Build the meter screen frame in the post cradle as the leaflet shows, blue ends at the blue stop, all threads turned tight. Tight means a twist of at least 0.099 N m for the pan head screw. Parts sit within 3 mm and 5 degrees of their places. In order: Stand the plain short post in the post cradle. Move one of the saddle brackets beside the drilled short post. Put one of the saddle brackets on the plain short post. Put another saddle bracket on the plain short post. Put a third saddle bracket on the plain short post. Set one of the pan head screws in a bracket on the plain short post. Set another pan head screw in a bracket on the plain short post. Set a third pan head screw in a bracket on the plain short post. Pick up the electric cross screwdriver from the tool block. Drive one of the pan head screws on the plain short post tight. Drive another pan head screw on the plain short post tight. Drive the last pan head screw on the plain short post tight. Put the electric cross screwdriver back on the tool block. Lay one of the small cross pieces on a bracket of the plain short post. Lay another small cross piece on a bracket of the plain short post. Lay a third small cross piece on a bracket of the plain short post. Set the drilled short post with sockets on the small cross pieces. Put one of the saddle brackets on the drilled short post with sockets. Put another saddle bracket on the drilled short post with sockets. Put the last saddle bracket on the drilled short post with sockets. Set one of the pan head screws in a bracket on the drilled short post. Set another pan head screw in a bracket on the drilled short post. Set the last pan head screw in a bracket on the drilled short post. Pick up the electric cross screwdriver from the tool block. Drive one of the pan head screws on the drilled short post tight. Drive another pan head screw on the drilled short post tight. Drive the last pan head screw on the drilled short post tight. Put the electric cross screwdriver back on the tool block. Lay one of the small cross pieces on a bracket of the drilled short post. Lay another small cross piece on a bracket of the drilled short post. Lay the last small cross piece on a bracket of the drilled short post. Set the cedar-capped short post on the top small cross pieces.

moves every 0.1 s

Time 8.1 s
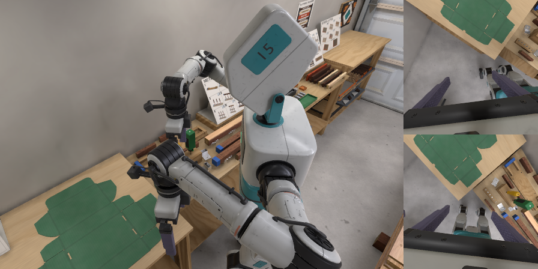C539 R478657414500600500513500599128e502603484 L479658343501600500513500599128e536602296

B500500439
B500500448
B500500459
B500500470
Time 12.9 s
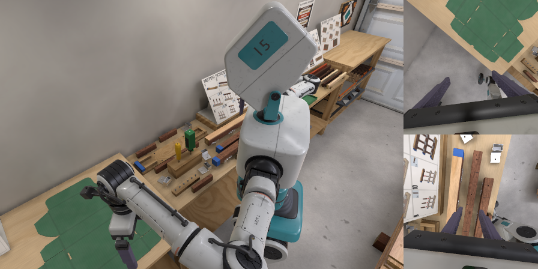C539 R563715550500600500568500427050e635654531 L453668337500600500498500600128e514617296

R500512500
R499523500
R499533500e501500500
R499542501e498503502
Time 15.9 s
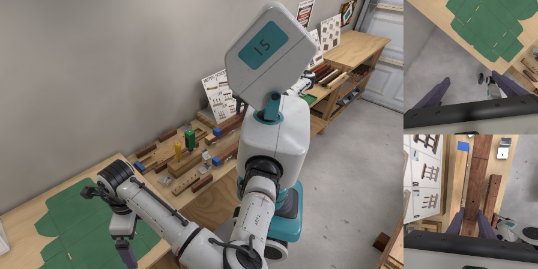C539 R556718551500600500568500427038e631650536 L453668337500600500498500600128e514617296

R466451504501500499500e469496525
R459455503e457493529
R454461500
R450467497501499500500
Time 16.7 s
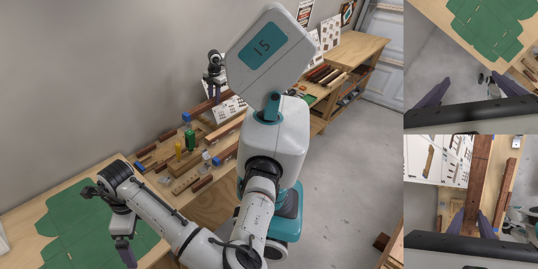C539 R513691549502600501568499427038e588641555 L453668337500600500498500600128e514617296

R443492484
R443497482
R444503479501499500500
R445507477
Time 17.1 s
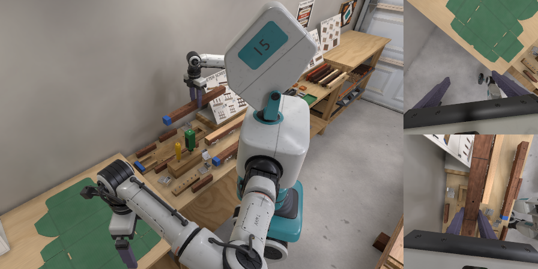C539 R491690542503600502569499428038e562636553 L453668337500600500498500600128e514617296

R447512476
R451520474501500501500
R455527473
R461534474501499500500e461509477
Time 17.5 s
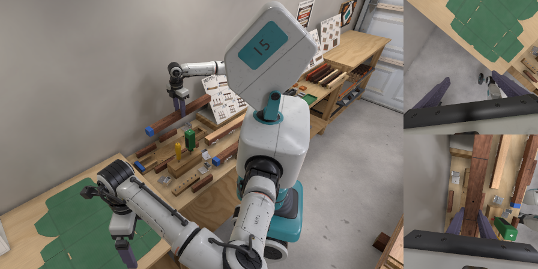C539 R467700529504600503569499428038e540638544 L453668337500600500498500600128e514617296

R468542476e469512479
R476547481
R485550487501500501500
R492545492
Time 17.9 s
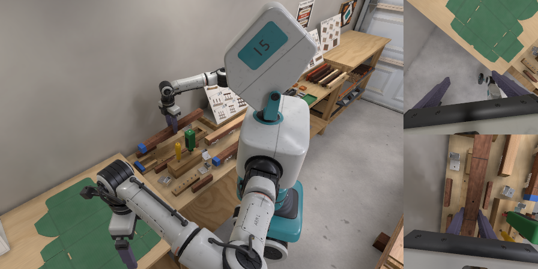C539 R458718522505600504569499428038e528645536 L453668337500600500498500600128e514617296

R497537497
R499525500
R500514501
R500506501
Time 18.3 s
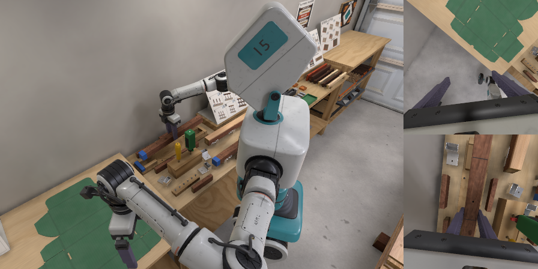C539 R457731521504600504570500428038e527651535 L453668337500600500498500600128e514617296

R500502500
hold
hold
hold
R501503500
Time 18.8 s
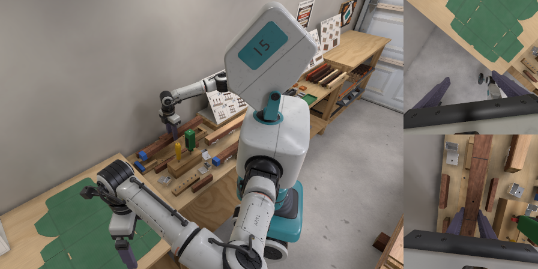C539 R457732521504600504570500428038e527651535 L453668337500600500498500600128e514617296

R501508500
R500515500
R500519500
R500519500
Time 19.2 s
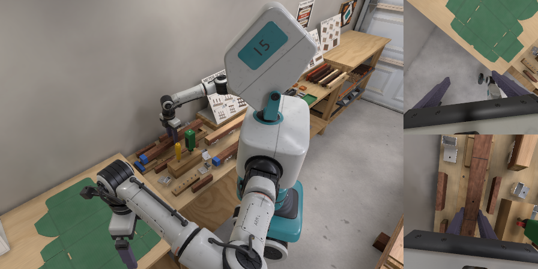C539 R457738521504600504570500428038e526654534 L453668337500600500498500600128e514617296

R500516500
R500513500
R501511501
R499506499
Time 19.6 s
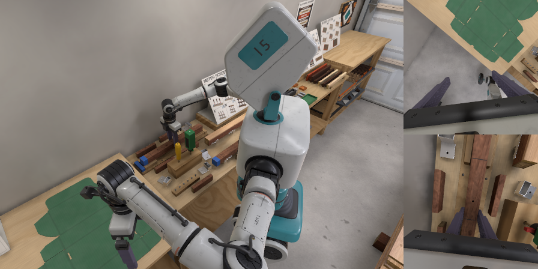C539 R457744521503600503569500428038e526657533 L453668337500600500498500600128e514617296

R498503497
hold
R499503498
R500505498500500501500
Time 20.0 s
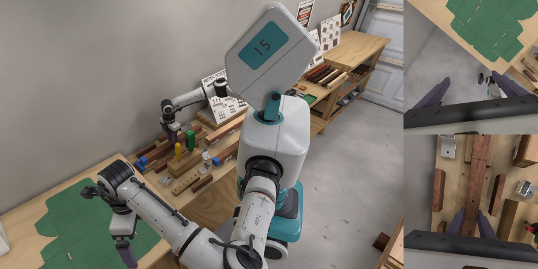C539 R456744521503600503570500428038e525657532 L453668337500600500498500600128e514617296

R500508498499500502500
R500512499498500502500
R500516499497500503500
R501519499
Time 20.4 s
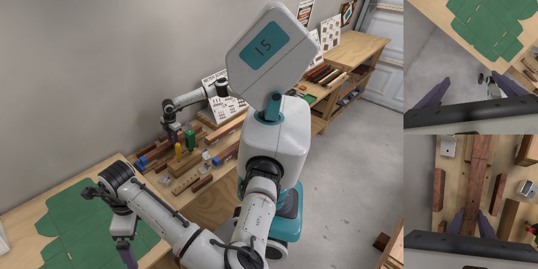C539 R456744521501600502570500428038e526658533 L454668336500600500498500600128e514617296

R502521499498500501500
R502520499
hold
hold
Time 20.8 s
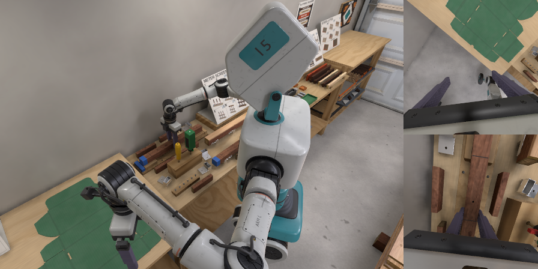C539 R456746520500600499569499428038e527659533 L454668337500600500498500600128e514617296

hold
R503511500
R503505500
R503493500
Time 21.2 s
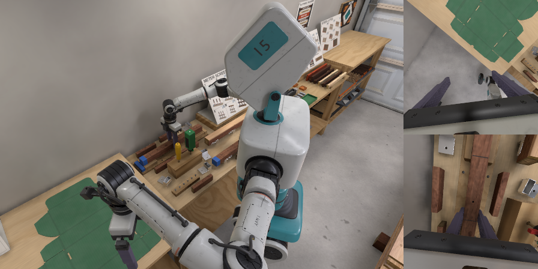C539 R456746520500600499569499428038e527659534 L453668337500600500498500600128e514617296

R503480500
R501470500502500499500
R501471500503500497500
R501479501503500497500
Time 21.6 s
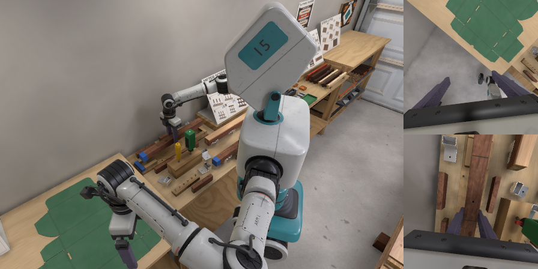C539 R457735521503600503570500428038e527654535 L453668337500600500498500600128e514617296

R500486501
R500492500
R500495500
R500496500
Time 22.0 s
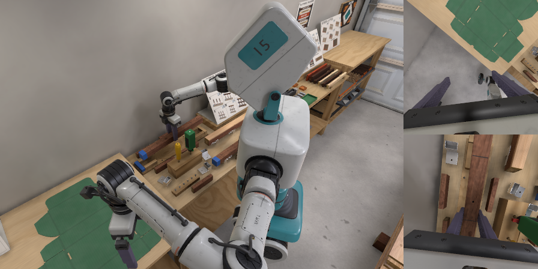C539 R457732521503600503569500428038e527652535 L453668337500600500498500600128e514617296

hold
R500498500
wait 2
R500503500
R500509500
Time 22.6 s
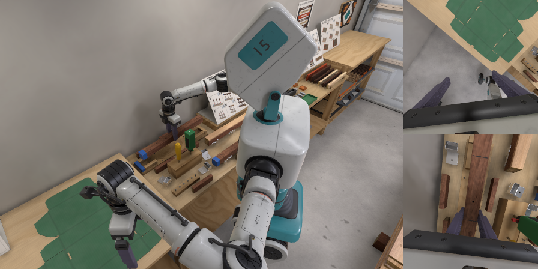C539 R457732521503600503569500428038e527652535 L453668337500600500498500600128e514617296

R501518500
R500523500
R500522500
R500518500
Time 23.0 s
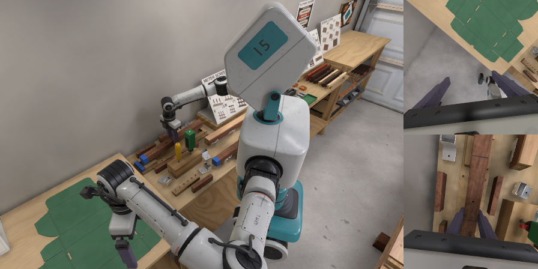C539 R457740521504600503570500428038e526656534 L453668337500600500498500600128e514617296

R500514499
R500510499
R499506499
R498504497502500498500
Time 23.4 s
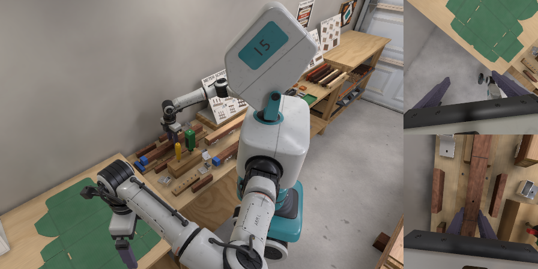C539 R457745521502600503569500428037e526658533 L453668337500600500498500600128e514617296

hold
R500504498501500499500
R500506498499500500500
R500509498499500501500
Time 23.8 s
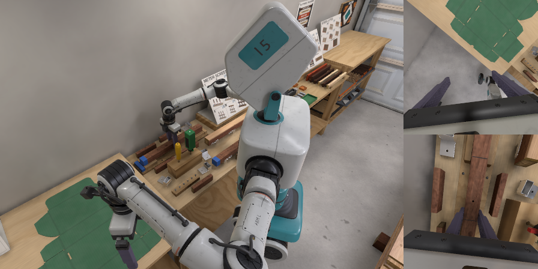C539 R456746520504600503570500428038e525659532 L453668337500600500498500600128e514617296

R500513498498500503500
R500516499497500503500
R501519499498500503500
R502521499
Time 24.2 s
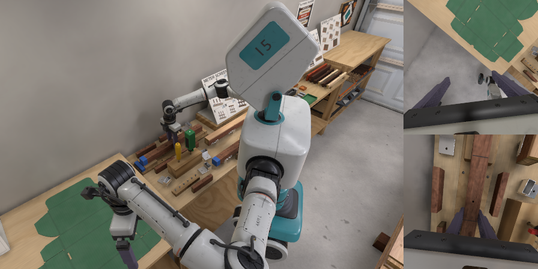C539 R456746520501600500570500428038e526659533 L454668336500600500498500600128e514617296

R502521499
hold
hold
hold
